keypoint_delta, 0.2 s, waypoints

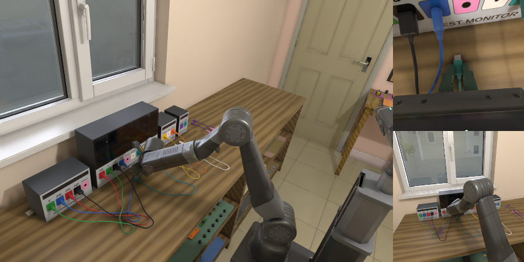R -173 835 935, -34 90 26, 60 0 80, 15. Base. Camera 851, 6 52 85, 99 -11 0

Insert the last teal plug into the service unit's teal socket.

R505485496508501512490501489
